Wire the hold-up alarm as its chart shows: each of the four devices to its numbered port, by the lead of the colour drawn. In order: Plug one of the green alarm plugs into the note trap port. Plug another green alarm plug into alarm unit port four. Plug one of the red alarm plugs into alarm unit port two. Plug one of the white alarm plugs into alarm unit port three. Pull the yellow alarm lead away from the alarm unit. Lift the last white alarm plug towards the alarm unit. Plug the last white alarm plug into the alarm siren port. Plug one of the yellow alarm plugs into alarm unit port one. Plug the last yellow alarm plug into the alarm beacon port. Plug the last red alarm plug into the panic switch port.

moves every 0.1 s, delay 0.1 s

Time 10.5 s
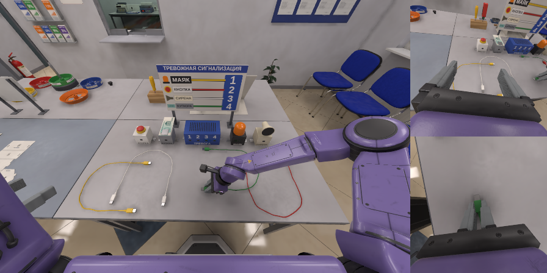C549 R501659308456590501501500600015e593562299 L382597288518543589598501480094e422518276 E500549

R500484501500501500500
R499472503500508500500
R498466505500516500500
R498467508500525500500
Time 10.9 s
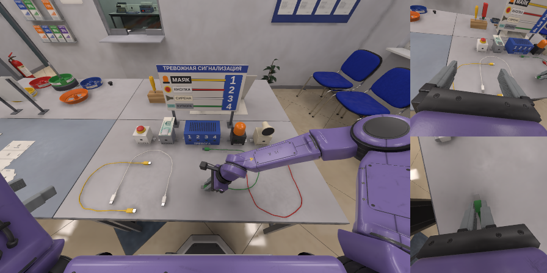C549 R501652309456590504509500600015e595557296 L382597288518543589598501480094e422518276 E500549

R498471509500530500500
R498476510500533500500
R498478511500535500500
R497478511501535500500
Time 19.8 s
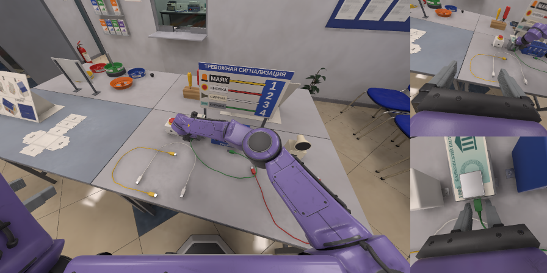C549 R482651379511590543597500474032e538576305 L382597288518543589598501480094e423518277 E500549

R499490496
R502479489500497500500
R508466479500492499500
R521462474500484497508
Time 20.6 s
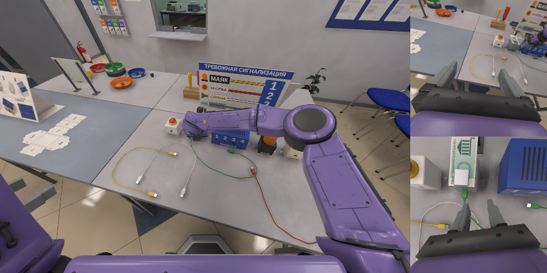C549 R494636368503588547600496503040e559559306 L382597288518543589598501480094e423518276 E500549

R551500481501467495500
R550501482502467495500
R550502482503467496500
R551502482503467496500
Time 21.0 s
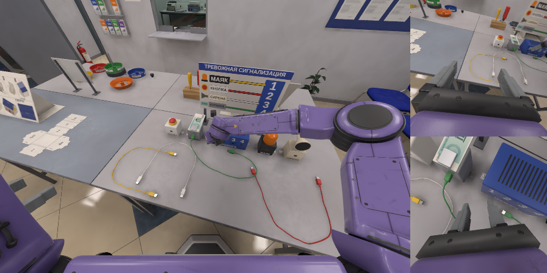C549 R511636361490587547591489540040e582554301 L382597288518543589598501480094e422518276 E500549

R552502482504467497500
R553503482504468497500
R555505482504468498500
R551510485504471498500
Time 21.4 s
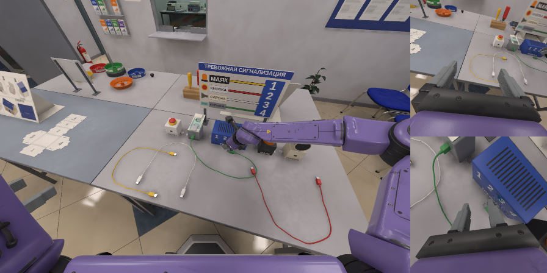C549 R529637355475586545569483570040e603554290 L382597288518543589598501480094e422518276 E500549

R542519490503475499500
R528524497502483499500
R513523503501491499500
R502515504
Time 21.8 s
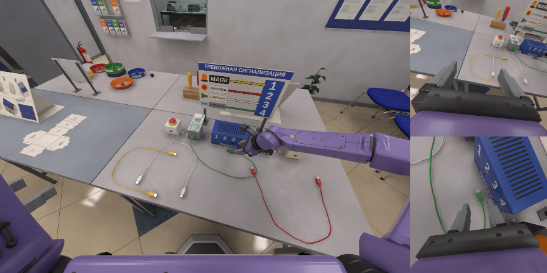C549 R542643352464585540547480586040e616560279 L382597288518543589598501480094e422518277 E500549

R498508503
hold
hold
hold
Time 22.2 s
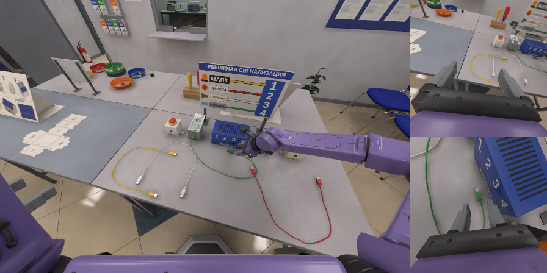C549 R542646353464585539546479586040e616561280 L382597288518543589598501480094e422518277 E500549

hold
R497508505500496500483
R494517509500493500500
R492522511500491500500
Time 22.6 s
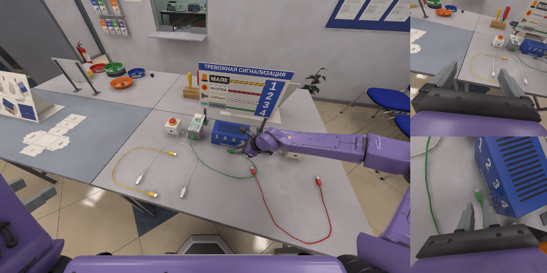C549 R542647354464585538544479587023e616561281 L382597288518543589598501480094e422518277 E500549

R491522511500491500500
R492519509500493500500
R493516507500495501500
R494514505
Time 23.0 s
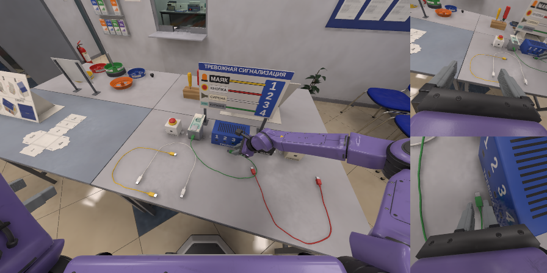C549 R539654357460585534535480591023e612565286 L382597288518543589598501480094e422518276 E500549

R494513505
R495508503501500500500
R498504502
hold
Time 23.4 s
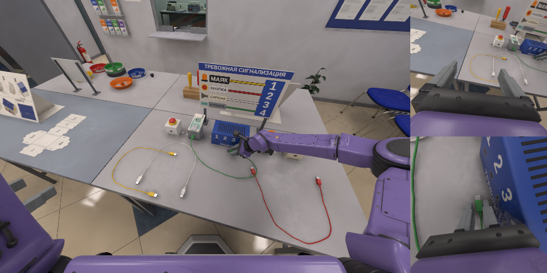C549 R537658359459585534534480592023e609568289 L382597288518543589598501480094e422518276 E500549

R500500500500500500477
hold
hold
hold
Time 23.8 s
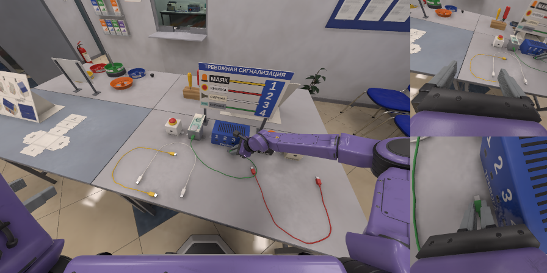C549 R537658359459585534534479592015e609568289 L382597288518543589598501480094e422518277 E500549

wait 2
R501495500
R502486499500501500500
R503473498499508500500
R504464495498517501500
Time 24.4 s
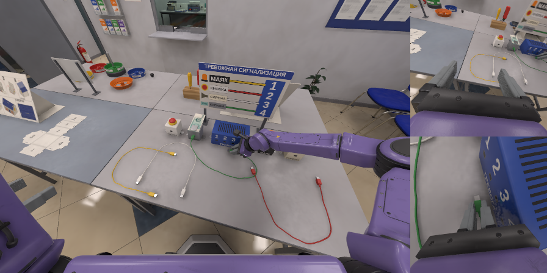C549 R537654358460585535536480591015e610566287 L382597288518543589598501480094e422518276 E500549

R504464494497525502500
R505469493496530502500
R505475492496533502500
R505478490496534503500
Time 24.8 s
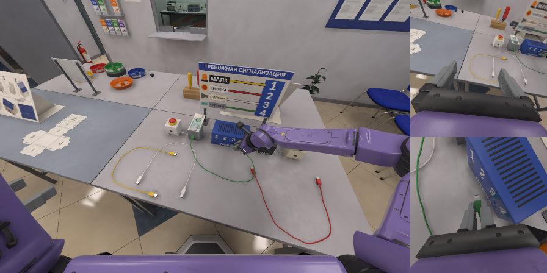C549 R539644357469585542560484578015e612559284 L382597288518543589598501480094e422518277 E500549

R504482487497535504500
R504485484497535504500
R504491481497535504500
R505496480498535504500
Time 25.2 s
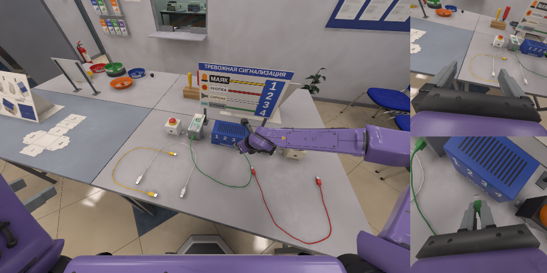C549 R540638352484586548587489548015e612555282 L382597288518543589598501480094e422518277 E500549

R506505483498535504500
R507513490499534505500
R508519499499534505500
R509521508500533505500
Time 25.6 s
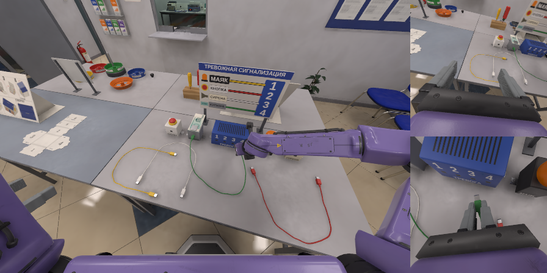C549 R543640347499587550599495510015e610554284 L382597288518543589598501480094e422518277 E500549

R508521513500529504500
R507519515501522503500
R505515513501513501500
R504511511
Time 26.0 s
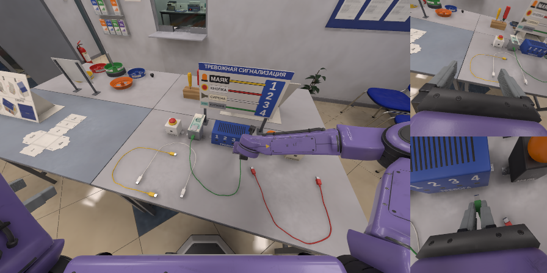C549 R545647351512587549597500477015e605558290 L382597288518543589598501480094e422518276 E500549

R502507507500502500500
hold
hold
hold
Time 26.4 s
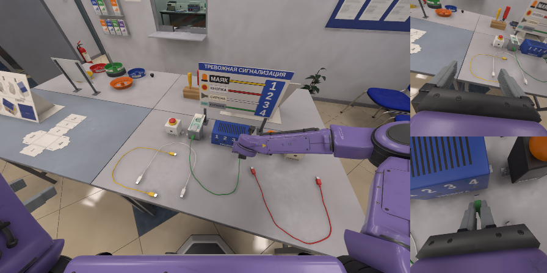C549 R546649354513587548597500474015e603560292 L382597288518543589598501480094e422518276 E500549

hold
R502500504500500497500
R503501508499501495500
R503501509499501494500
R502501507499501495500
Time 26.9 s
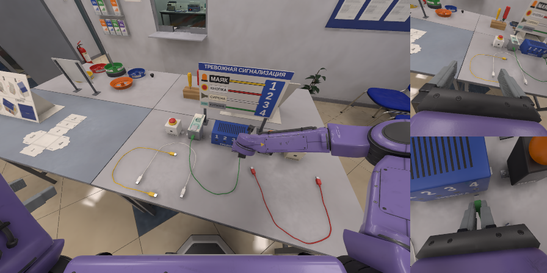C549 R546649355516586548596496474015e601559293 L382597288518543589598501480094e422518277 E500549

hold
hold
hold
hold
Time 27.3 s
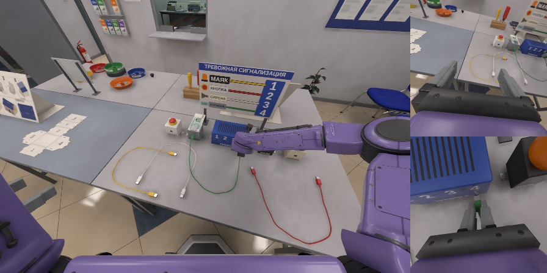C549 R547649356519586547596493473015e599559295 L382597288518543589598501480094e422518276 E500549

R500500503
R501500505
R502500507
R502499507
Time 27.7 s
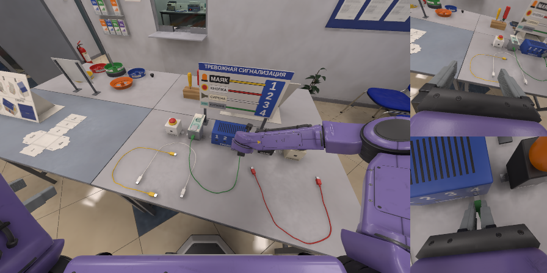C549 R547650357520586547596493473015e598559295 L382597288518543589598501480094e422518276 E500549

R502499507
R502500507
R502500507500501500500
R502500508
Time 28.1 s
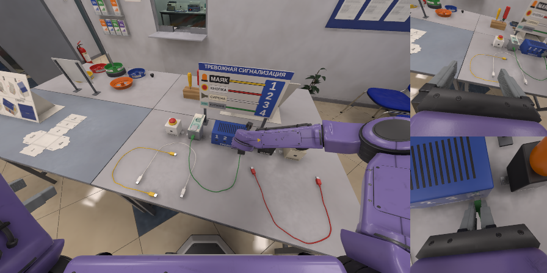C549 R548649360519586547596493473015e598559296 L382597288518543589598501480094e422518277 E500549

R503500510
R503500510
R503500511
R504500513
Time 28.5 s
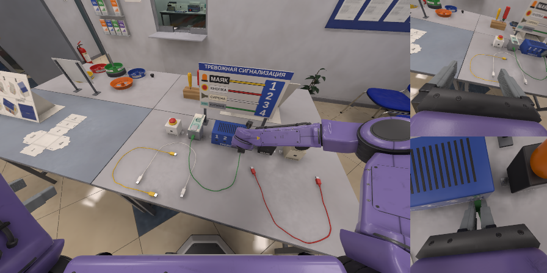C549 R548649361520587545596493472014e598560296 L382597288518542589598501480094e423518277 E500549

R504500514
R504500512
hold
hold
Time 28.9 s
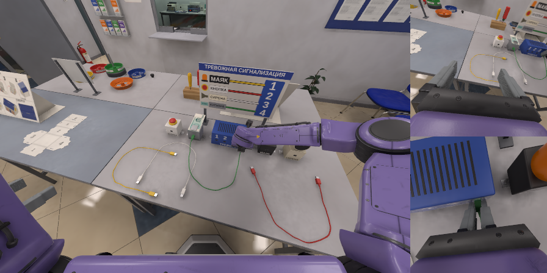C549 R548649363519587545596493473014e598560297 L382597288518542589598501480094e423518278 E500549

hold
R502501505
R501501499
R500500498
hold
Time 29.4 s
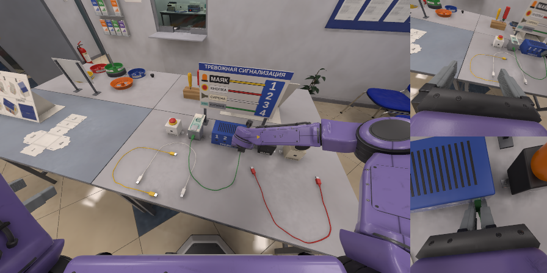C549 R548649362520587546596493472014e598560296 L382597288518542589598501480094e422518277 E500549

hold
R500500499
hold
hold
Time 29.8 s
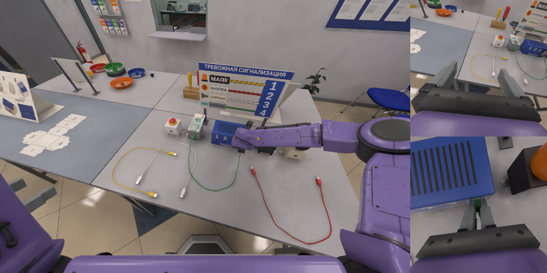C549 R548649361520586547596493472014e598560296 L382597288518543589598501480094e422518276 E500549

R500500499500500500517
hold
hold
hold
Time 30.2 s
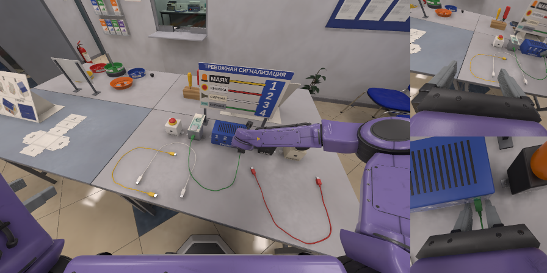C549 R548649361520586547596493472031e598560296 L382597288518543589598501480094e422518277 E500549

R499496498
R498491495
R497480485498498500500
R498469472496494502500
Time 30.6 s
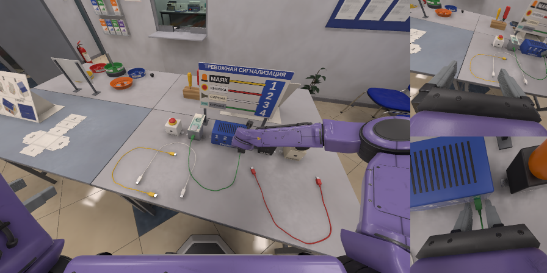C549 R548648360520586547596493472031e598559295 L382597288518543589598501480094e422518276 E500549

R503466458493488503508
R512474447489482505500
R521487441486478505500
R527498440484476505500
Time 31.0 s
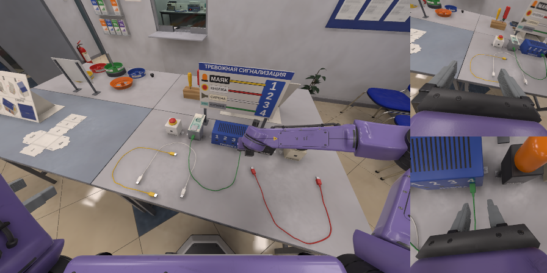C549 R550638346510591541599495488039e608553286 L382597288518543589598501480094e423518277 E500549

R527508444485478504500
R524517453487482503500
R517522466491487501500
R510522482
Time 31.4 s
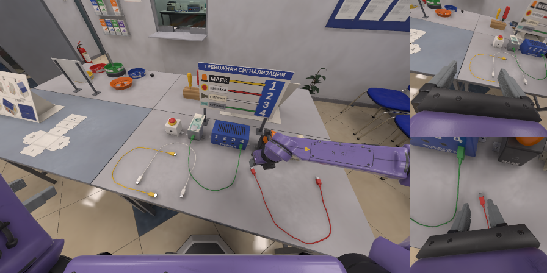C549 R559641327496596526599500514039e624560266 L382597288518543589598501480094e422518277 E500549

R504516494497497500500
R502509499
hold
hold
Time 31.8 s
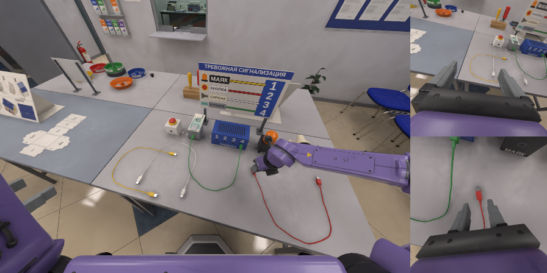C549 R560645325496597524599500517039e625561265 L382597288518543589598501480094e422518276 E500549

R500500500
hold
R500502501
R500510503
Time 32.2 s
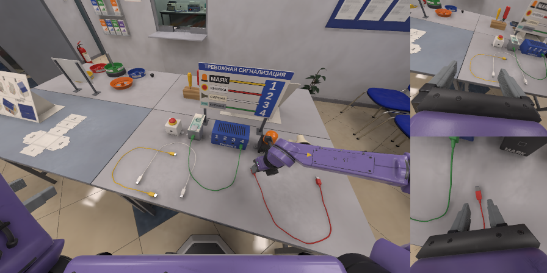C549 R560646325496597524599500517039e625561266 L382597288518543589598501480094e422518277 E500549

R500519505
R499524506
R499524506
R499521505
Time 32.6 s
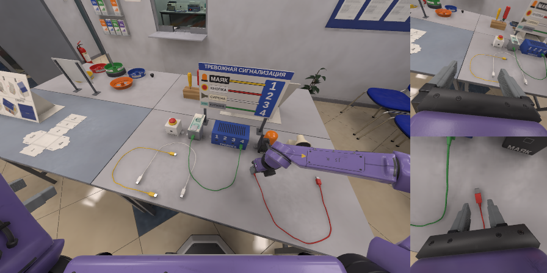C549 R560652327496597523599500517039e624562269 L382597288518543589598501480094e422518277 E500549

R499518504
R500516503
R500515503
R500510503
